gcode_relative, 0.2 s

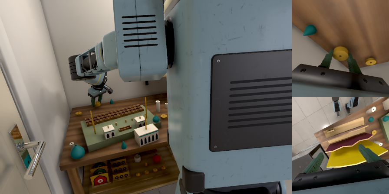R 341 -132 279, 0 0 -100, 0 100 0, 110. L 576 527 33, 21 28 -94, -80 60 0, 44. Base. Camera -451 261 513, 91 -5 -41, -7 -100 -5

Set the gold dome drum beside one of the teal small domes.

T2 G91 G1 X-0.6 Y-1.0 Z40.8 A0.1 B-0.1 C0.9 S34.0
